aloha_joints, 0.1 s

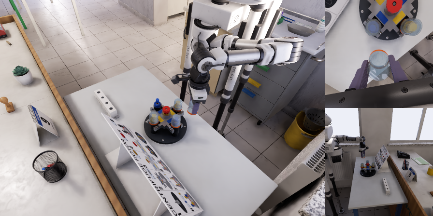R joints -98 105 75 129 69 92 9, 546 175 199, 0 1 -100, -68 -73 -1, 41. Torso joints 615. Base. Camera 1035 432 774, -51 -44 -74, -68 74 2
[-1.703, 1.836, 1.308, 2.252, 1.206, 1.602, 0.158, 0.37, 0.615, 0.000, 0.000, 0.000]

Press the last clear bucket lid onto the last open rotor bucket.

[-1.595, 1.872, 1.302, 2.298, 1.167, 1.563, 0.005, 0.29, 0.615, 0.000, 0.000, 0.000]
